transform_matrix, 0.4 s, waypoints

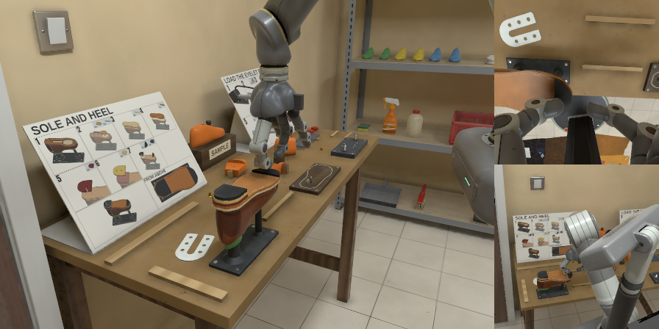R 515 -61 168, 0 0 -100, -22 -98 0, 31, tips 0 -30 163, 30 125 157, 0 24 160, -30 124 157. Base. Camera 326 727 471, 28 -89 -36, -96 -29 -2
matrix: 0.976 -0.216 0.004 0.515 -0.216 -0.976 0.003 -0.061 0.003 -0.004 -1.000 0.168; gripper: 0.031; thumb: 0.000 -0.030 0.163; index: 0.030 0.125 0.157; middle: 0.000 0.024 0.160; ring: -0.030 0.124 0.157
base: 0.000 0.000 0.000

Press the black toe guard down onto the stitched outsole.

matrix: 0.976 -0.216 0.001 0.515 -0.216 -0.976 0.000 -0.062 0.001 -0.001 -1.000 0.172; gripper: 0.039; thumb: 0.000 -0.034 0.159; middle: 0.000 0.033 0.162; ring: -0.030 0.124 0.158
base: 0.000 0.000 0.001
